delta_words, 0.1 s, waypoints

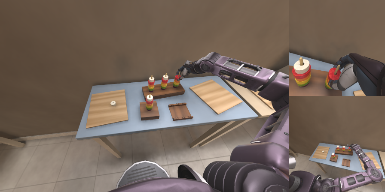R 209 373 472, -37 93 5, 12 0 99, 31, tips 12 17 105, 20 60 105, 5 61 105, -9 35 50, -18 34 45. Base. Camera 1352, 0 76 65, 100 0 0

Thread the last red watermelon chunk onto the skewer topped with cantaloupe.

R down 1 ccw 1 close 15t500502500i500499500m500498499r500499501l500500500 B500500500
